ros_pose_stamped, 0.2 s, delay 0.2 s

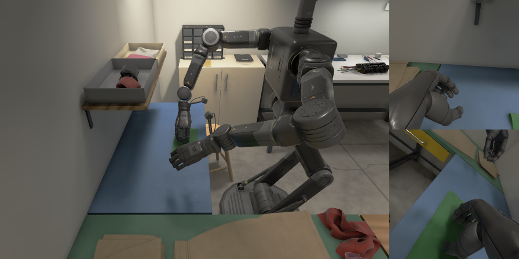R 463 23 827, -1 0 -100, 6 100 0, 47, tips 15 16 125, 21 78 125, 4 78 126, -13 78 122, -28 81 110. L 484 309 933, 35 -47 -81, -89 -44 -12, 26, tips 15 -27 124, 21 -67 125, 4 -68 125, -13 -68 121, -28 -70 109. Base. Camera 430 1033 1538, -1 -84 -55, -100 1 0
right_pose: {position: {x: 0.4629, y: 0.0230, z: 0.8270}, orientation: {x: -0.030, y: -1.000, z: 0.002, w: 0.005}}
right_gripper: {position: 0.0475}
right_thumb: {thumb_x: 0.0147, thumb_y: 0.0158, thumb_z: 0.1246}
right_index: {index_x: 0.0212, index_y: 0.0781, index_z: 0.1254}
right_middle: {middle_x: 0.0038, middle_y: 0.0784, middle_z: 0.1256}
right_ring: {ring_x: -0.0130, ring_y: 0.0782, ring_z: 0.1216}
right_little: {little_x: -0.0279, little_y: 0.0809, little_z: 0.1095}
left_pose: {position: {x: 0.4839, y: 0.3087, z: 0.9327}, orientation: {x: 0.799, y: -0.515, z: 0.289, w: 0.110}}
left_gripper: {position: 0.0256}
left_thumb: {thumb_x: 0.0146, thumb_y: -0.0269, thumb_z: 0.1242}
left_index: {index_x: 0.0210, index_y: -0.0674, index_z: 0.1254}
left_middle: {middle_x: 0.0042, middle_y: -0.0676, middle_z: 0.1254}
left_ring: {ring_x: -0.0130, ring_y: -0.0677, ring_z: 0.1214}
left_little: {little_x: -0.0278, little_y: -0.0696, little_z: 0.1092}
base: {forward: 0.0000, left: 0.0000, turn_left: 0.000}

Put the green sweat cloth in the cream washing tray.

right_pose: {position: {x: 0.4622, y: 0.0227, z: 0.8128}, orientation: {x: -0.031, y: -1.000, z: 0.000, w: 0.004}}
right_gripper: {position: 0.0478}
right_thumb: {thumb_x: 0.0148, thumb_y: 0.0159, thumb_z: 0.1246}
right_index: {index_x: 0.0211, index_y: 0.0783, index_z: 0.1255}
right_middle: {middle_x: 0.0039, middle_y: 0.0778, middle_z: 0.1256}
right_ring: {ring_x: -0.0130, ring_y: 0.0784, ring_z: 0.1216}
right_little: {little_x: -0.0279, little_y: 0.0811, little_z: 0.1095}
left_pose: {position: {x: 0.4837, y: 0.3078, z: 0.9327}, orientation: {x: 0.799, y: -0.516, z: 0.289, w: 0.110}}
left_gripper: {position: 0.0259}
left_thumb: {thumb_x: 0.0148, thumb_y: -0.0270, thumb_z: 0.1243}
left_index: {index_x: 0.0210, index_y: -0.0675, index_z: 0.1254}
left_middle: {middle_x: 0.0042, middle_y: -0.0668, middle_z: 0.1253}
left_ring: {ring_x: -0.0129, ring_y: -0.0678, ring_z: 0.1214}
left_little: {little_x: -0.0277, little_y: -0.0693, little_z: 0.1093}
base: {forward: 0.0001, left: 0.0000, turn_left: 0.000}
